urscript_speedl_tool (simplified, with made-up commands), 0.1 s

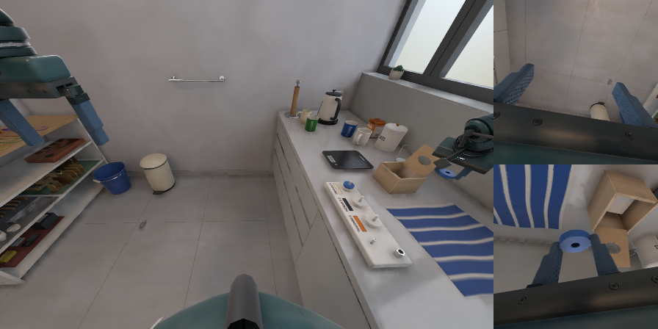R 659 348 408, 43 87 25, -52 1 86, 40. L -321 143 260, 0 100 0, -100 0 -1, 110. Base. Camera 562, 0 62 79, 100 0 0

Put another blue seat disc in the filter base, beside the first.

right: speedl(in_tool([0.080, 0.051, -0.002, 0.02, 0.00, 0.04]), a=5)
right: rq_move(186)
left: speedl(in_tool([0.000, 0.000, 0.000, 0.00, 0.00, 0.00]), a=5)
left: rq_move(0)
set_base([0.003, 0.000, 0.00])
